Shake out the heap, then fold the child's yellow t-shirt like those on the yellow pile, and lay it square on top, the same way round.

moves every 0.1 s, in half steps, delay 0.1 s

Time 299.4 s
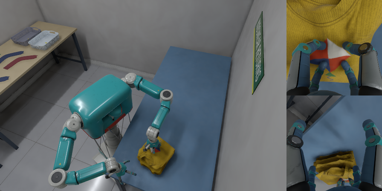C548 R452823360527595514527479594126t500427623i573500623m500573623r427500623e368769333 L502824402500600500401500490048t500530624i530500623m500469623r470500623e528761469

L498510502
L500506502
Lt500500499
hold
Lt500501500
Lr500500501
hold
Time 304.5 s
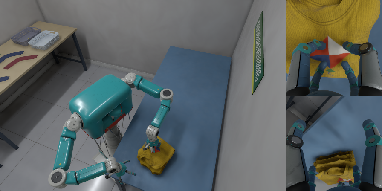C548 R452823360527595514527479594126t500427623i573500623m500573623r427500623e368769333 L501819402500600500401500489048t500530623i530500623m500469624r469500623e528758470

L498466500t500516500i516500500m500484499r484500500
L498464498t500523500i523500500m500477500r477500500
L496464496t500525500i526500500m500473500r474500500
L496462494t500526500i528500500m500472500r472500500
L494462492t500517500m500480499r480500499
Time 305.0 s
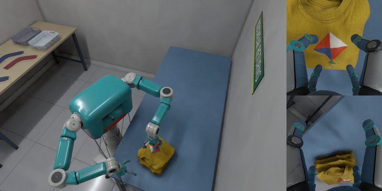C548 R452823360527595514527479594126t500427623i573500623m500573623r427500623e368769333 L501810402500600500401500489094t500554624i552500624m500447624r447500624e528753469

L494460490i511500499
L492458486t500503499
L492458484t500502499
L492458482
L490460480t500501500
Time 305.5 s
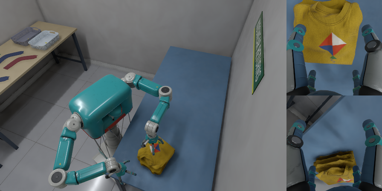C548 R452823360527595514527479594126t500427623i573500623m500573623r427500623e368769333 L500800398500600500401500489126t500572623i573500623m500428623r428500623e525748466

L490462478
L490462476
L488464476
L488466474
L488470474
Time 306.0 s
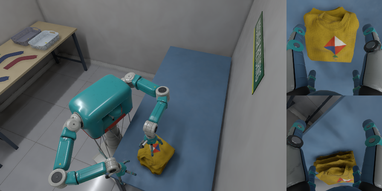C548 R452823360527595514527479594126t500427623i573500623m500573623r427500623e368769333 L498790392500600500401500489126t500573623i573500623m500427623r428500623e519743461

L490470476
L490472478
L488476478
L490478478
L490480480
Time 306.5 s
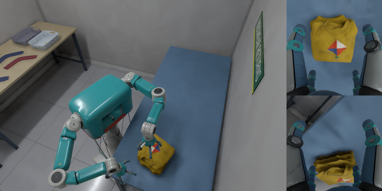C548 R452823360527595514527479594126t500427623i573500623m500573623r427500623e368769333 L495783385500600500401500489126t500573623i573500623m500427623r428500623e512739455

L490480482
L492482482
L492482482
L494486486
hold
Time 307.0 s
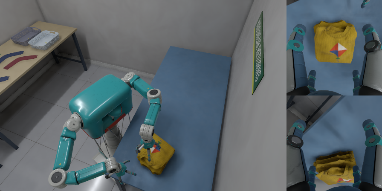C548 R452823360527595514527479594126t500427623i573500623m500573623r427500623e368769333 L493779379500600500401500489126t500573623i573500623m500427623r428500623e504737450

hold
hold
hold
R498494500 L500496512500498498500
R496490500 L504496524
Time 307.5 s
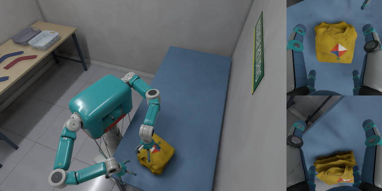C548 R452823360527595514527478594126t500427623i573500623m500573623r427500623e368769333 L493778378500600500401500489126t500573623i573500623m500427623r428500623e503737449

R494486500 L508496530500498500500
R494484502 L508496534500496502500
R494482500 L508496538500496500500
R492480500 L510496544500496500500
R490478500 L512494552500496500500
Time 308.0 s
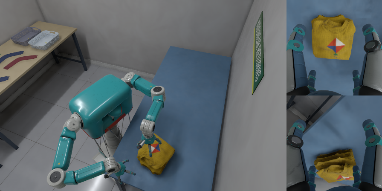C548 R451819359527595514527478594126t500427623i573500623m500573623r427500623e367767333 L495778387501600500401501486126t500573623i573500623m500427623r428500623e512736456

R490476500 L516492560500494500500
R488472500 L518494566500494500500
R488468500e490478500 L520494572500494500500
R486466500e488474500 L520494580500492500500
R486466498 L522492586500492500500
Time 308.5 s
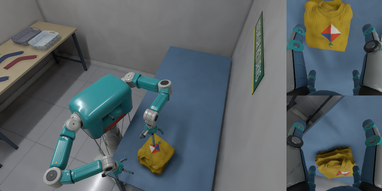C548 R448812359527595514527479594126t500427623i573500623m500573623r427500623e364762333 L500776407501600499402501480126t500573623i573500623m500427623r428500623e527735473

R484464498 L524492592502492500500
R486460498 L524492592502490500500
R484460498 L524494594502490500500
R484462500 L524492592500492500500
R484462498 L524492590500492502500
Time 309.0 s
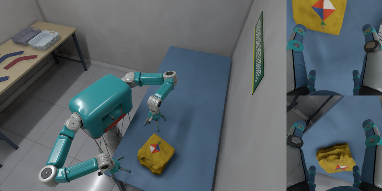C548 R444802358527595514527479594126t500427623i573500623m500573623r427500623e360756333 L507775431501600499404501472126t500573623i573500623m500427623r428500623e536735497

R486464498 L524492588502492500500
R486466498 L522494582502492500500
R488468500 L518494576500492500500
R488470500 L516494568500494500500
R490474500 L516494560502494500500
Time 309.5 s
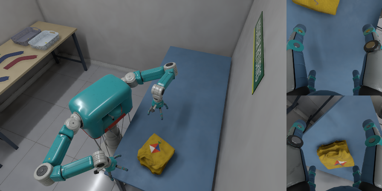C548 R441795358527595514527479594126t500427623i573500623m500573623r427500623e357753334 L513774451501600499406501466126t500573623i573500623m500427623r428500623e538735516

R490478500 L514494552
R492480498 L512494546500496500500
R492482500 L510496540500496500500
R494484500 L508496534500496500500
R496486500 L506496528
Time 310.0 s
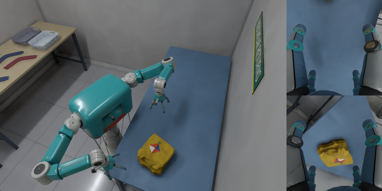C548 R438790357527595514527479594126t500427623i573500623m500573623r427500623e355750335 L516773464501600500408501462126t500573623i573500623m500427623r428500623e536735531

R496488500 L506496524500498500500
hold
L500498506
hold
hold
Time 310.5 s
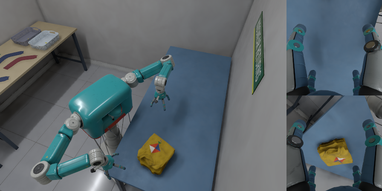C548 R438788357527595514527479594126t500427623i573500623m500573623r427500623e354749335 L517773468501600500408500461126t500573623i573500623m500427623r428500623e534734537

hold
hold
hold
hold
hold
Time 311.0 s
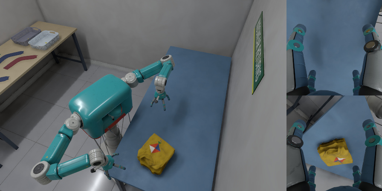C548 R438788357527595514527479594126t500427623i573500623m500573623r427500623e354749335 L517773468501600500408501461126t500573623i573500623m500427623r428500623e534734537

done
